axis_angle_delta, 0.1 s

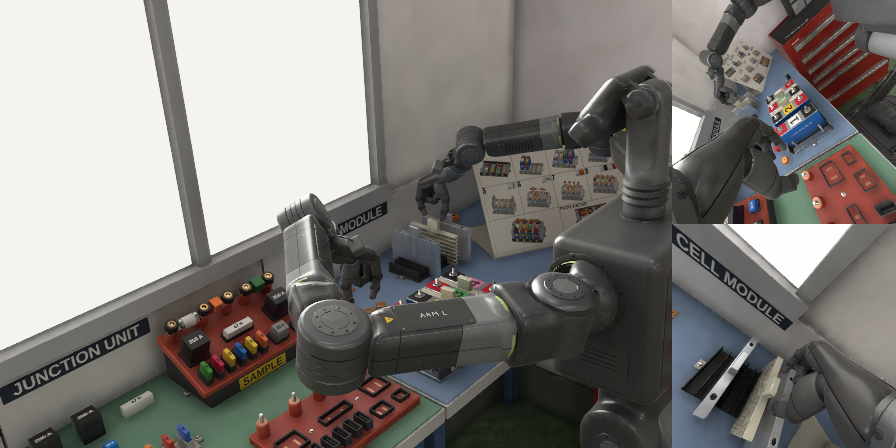R 648 -269 979, 0 0 -100, 100 1 0, 27, tips 15 18 124, 15 76 125, 6 44 74, -10 40 66, -22 40 59. L 408 233 1052, 0 0 -100, -1 100 0, 24, tips 15 -19 124, 15 -74 126, 6 -43 74, -10 -40 66, -22 -39 59. Base. Camera -412 1020 1724, 68 -61 -41, -69 -72 -8

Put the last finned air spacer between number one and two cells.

right position: 0.0 0.0 -1.8; rotation: 0.69 -0.19 -0.70 0.1; gripper: 2.8; thumb: 0.0 -0.1 0.0; index: 0.0 0.1 0.0; middle: -0.1 0.0 0.0; ring: 0.0 0.0 0.0; little: 0.0 0.0 0.0
left position: 0.0 0.0 0.0; gripper: 2.5; thumb: 0.0 0.1 0.0; index: 0.0 0.0 0.0; middle: 0.0 0.0 0.0; ring: 0.0 0.0 0.0; little: 0.0 0.0 0.0
base: 0.0 0.0 0.0
